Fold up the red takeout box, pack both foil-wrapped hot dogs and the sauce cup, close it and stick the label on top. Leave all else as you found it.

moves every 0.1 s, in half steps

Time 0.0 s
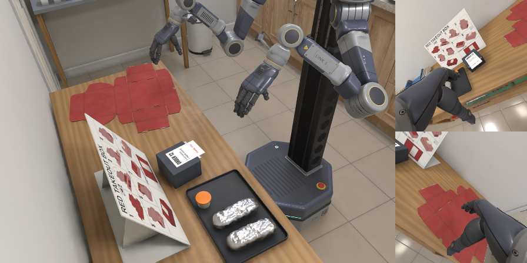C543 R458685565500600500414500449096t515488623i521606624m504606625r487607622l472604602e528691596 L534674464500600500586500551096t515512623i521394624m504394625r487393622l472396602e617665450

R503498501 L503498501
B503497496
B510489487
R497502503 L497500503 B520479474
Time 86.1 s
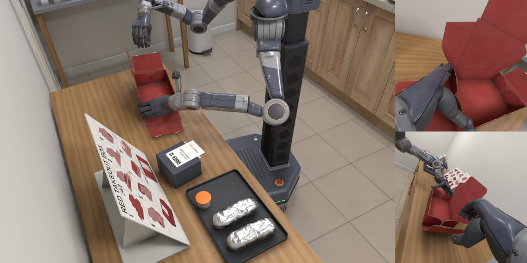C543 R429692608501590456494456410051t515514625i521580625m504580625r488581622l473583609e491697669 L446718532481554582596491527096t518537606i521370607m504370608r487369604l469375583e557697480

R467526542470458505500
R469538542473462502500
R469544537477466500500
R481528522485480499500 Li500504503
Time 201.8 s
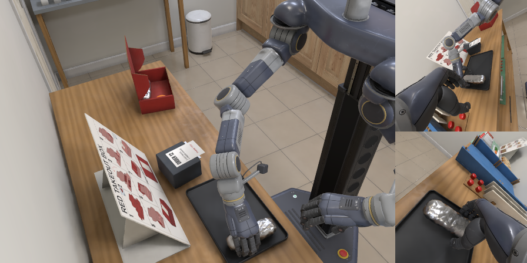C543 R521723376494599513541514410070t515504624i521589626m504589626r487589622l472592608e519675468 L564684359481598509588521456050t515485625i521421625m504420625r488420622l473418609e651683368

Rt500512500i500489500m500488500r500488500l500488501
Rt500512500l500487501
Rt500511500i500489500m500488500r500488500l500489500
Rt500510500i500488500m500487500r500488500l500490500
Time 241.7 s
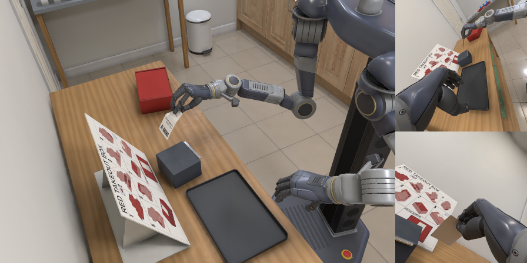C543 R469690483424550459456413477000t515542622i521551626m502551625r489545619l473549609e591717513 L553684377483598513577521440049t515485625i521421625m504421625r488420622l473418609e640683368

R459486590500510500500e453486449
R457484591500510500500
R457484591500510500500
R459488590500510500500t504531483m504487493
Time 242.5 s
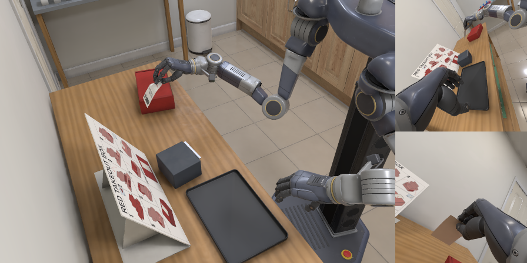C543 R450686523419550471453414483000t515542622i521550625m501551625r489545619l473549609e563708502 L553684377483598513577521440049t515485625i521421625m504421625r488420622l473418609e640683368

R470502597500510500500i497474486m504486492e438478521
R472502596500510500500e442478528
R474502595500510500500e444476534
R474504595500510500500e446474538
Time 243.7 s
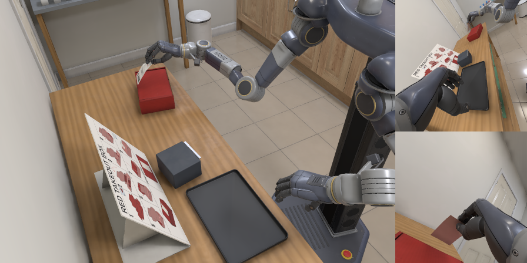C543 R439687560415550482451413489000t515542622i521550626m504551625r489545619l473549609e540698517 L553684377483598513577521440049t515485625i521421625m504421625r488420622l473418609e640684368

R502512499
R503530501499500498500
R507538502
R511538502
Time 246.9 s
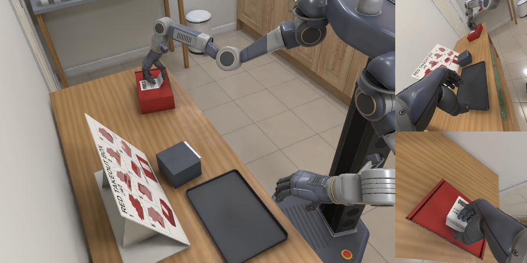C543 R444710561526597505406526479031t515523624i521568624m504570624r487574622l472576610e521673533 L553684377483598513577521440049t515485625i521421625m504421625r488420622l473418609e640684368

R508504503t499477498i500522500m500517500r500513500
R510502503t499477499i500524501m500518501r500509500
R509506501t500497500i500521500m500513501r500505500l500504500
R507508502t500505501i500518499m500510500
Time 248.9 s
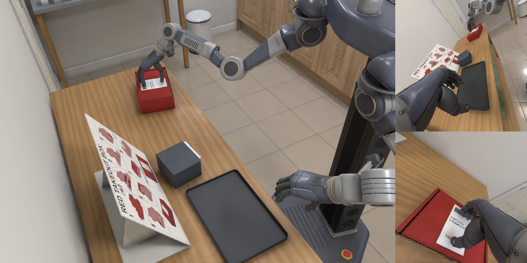C543 R438711559500600500402500479062t515508624i521585625m504585625r487585622l472588610e525681529 L553684377483598513577521440049t515485625i521421625m504421625r488420622l473418609e640684368

hold
hold
hold
R514470503t500494500i500507500m500507500r500507500l500506498
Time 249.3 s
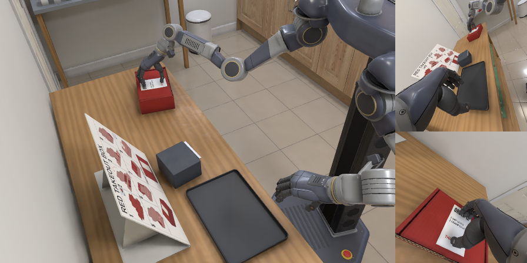C543 R439711559499600500402499479063t515508624i521585625m504585625r487586622l472588610e526682528 L553684377483598513577521440049t515485625i521421625m504421625r488420622l473418609e640684368

R532432505500500500500t500486500i500518499m500518500r500514500l500512495e490486491
R560424512498500507500t501481498i500521498m500522499r500517500l499516493
R590446513497500510500i500514498m500515499
R604462514497500510500i500505499m500506500r500508500l499507496
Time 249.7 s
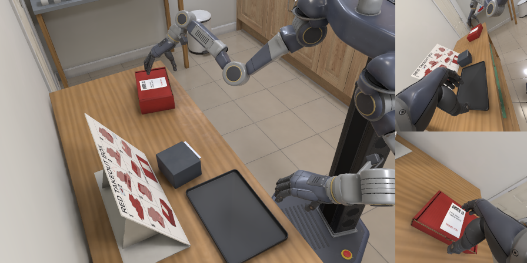C543 R453697561493600499402493479096t515489623i521606624m504607625r487603622l472603603e528684525 L553684377483598513577521440049t515485625i521421625m504421625r488420622l473418609e640684368

R604468516497498510500r500505500
R603470517496498512500t500499500
R604472516496500512500e519524495
R607472517497500510500i500499500
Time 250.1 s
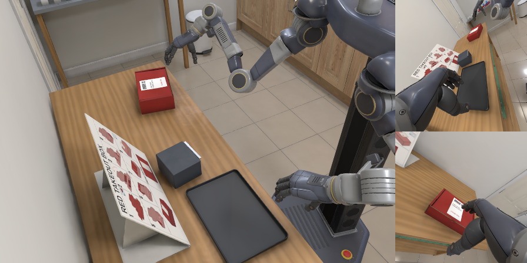C543 R475691564483599497404483479096t515488623i521606624m504607625r487607622l472601604e533692523 L553684377483598513577521440049t515485625i521421625m504421625r488420622l473418609e640684368

R600472516497500510500
R562482511
R523494504
hold
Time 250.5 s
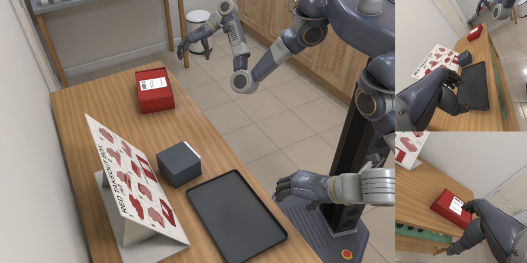C543 R485688566480598496404479480096t515488623i521605624m504607625r487607622l472601604e535694524 L553684377483598513577521440049t515485625i521421625m504421625r488420622l473418609e640684368

hold
hold
hold
R503500501
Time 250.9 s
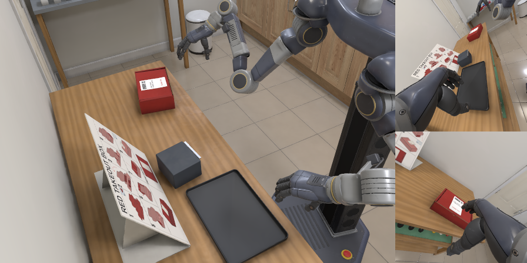C543 R485688566480598496404480480096t515488623i521605624m504607625r487607622l472601604e535694524 L553684377483598513577521440049t515485625i521421625m504421625r488420622l473418609e640684368

hold
hold
hold
hold
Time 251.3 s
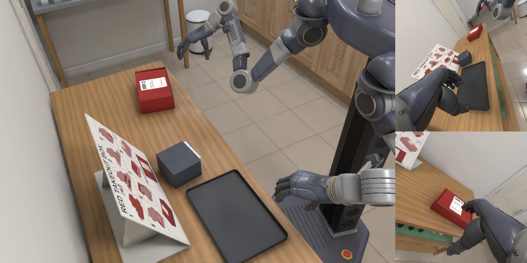C543 R485688566480598496404480480096t515488623i521605624m504607625r487607622l472601604e535694524 L553684377483598513577521440049t515485625i521421625m504421625r488420622l473418609e640684368

hold
hold
hold
hold
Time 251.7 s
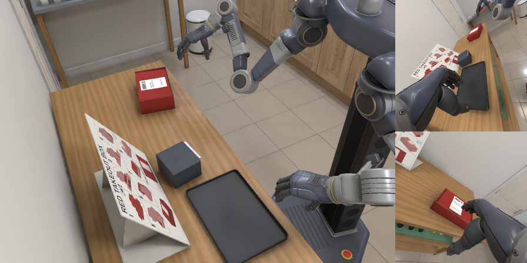C543 R485688566480598496404480480096t515488623i521605624m504607625r487607622l472601604e535694524 L553684377483598513577521440049t515485625i521421625m504421625r488420622l473418609e640684368

done
